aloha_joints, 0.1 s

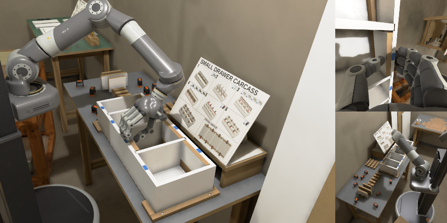R joints 26 53 -47 87 -19 93 98, 248 -468 161, -57 18 -80, -77 24 60, 32, tips 0 -29 176, 30 26 178, 0 26 178, -30 26 178. Torso joints 762. Base. Camera -377 -1221 835, 64 58 -50, 69 -72 5
[0.447, 0.931, -0.828, 1.512, -0.326, 1.629, 1.709, 0.21, 0.000, -0.029, 0.176, 0.030, 0.026, 0.178, 0.000, 0.026, 0.178, -0.030, 0.026, 0.178, 0.762, 0.000, 0.000, 0.000]

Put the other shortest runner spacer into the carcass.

[0.430, 0.789, -0.836, 1.614, -0.259, 1.521, 1.708, 0.21, 0.000, -0.028, 0.176, 0.030, 0.026, 0.178, 0.000, 0.027, 0.178, -0.030, 0.026, 0.178, 0.762, 0.000, 0.000, 0.000]
